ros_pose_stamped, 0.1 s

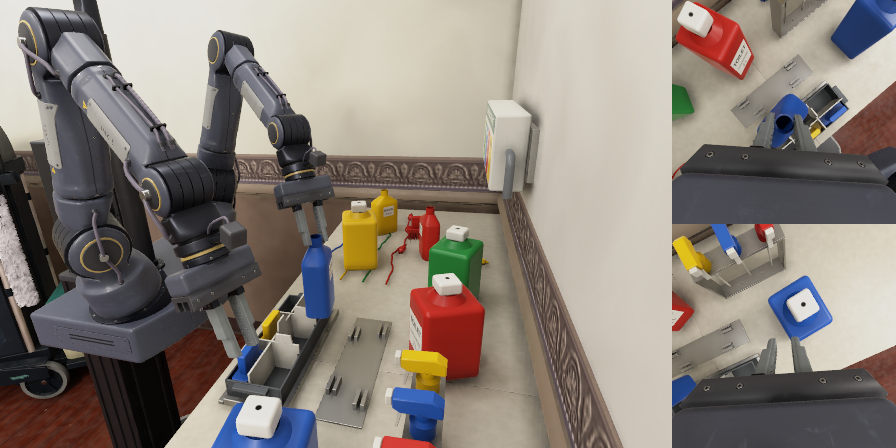R 438 -341 252, 35 -13 -93, -35 -94 0, 20. L 434 -20 272, 29 -28 -92, -70 -71 0, 26. Base. Camera 707 -747 593, -28 89 -35, 96 28 -4
right_pose: {position: {x: 0.4382, y: -0.3411, z: 0.2521}, orientation: {x: 0.966, y: -0.174, z: 0.188, w: 0.034}}
right_gripper: {position: 0.0205}
left_pose: {position: {x: 0.4339, y: -0.0200, z: 0.2718}, orientation: {x: 0.905, y: -0.372, z: 0.191, w: 0.077}}
left_gripper: {position: 0.0261}
base: {forward: 0.0000, left: 0.0000, turn_left: 0.000}

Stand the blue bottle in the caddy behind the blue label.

left_pose: {position: {x: 0.4134, y: -0.0781, z: 0.2793}, orientation: {x: 0.888, y: -0.410, z: 0.188, w: 0.089}}
left_gripper: {position: 0.0183}
base: {forward: -0.0002, left: -0.0001, turn_left: 0.000}
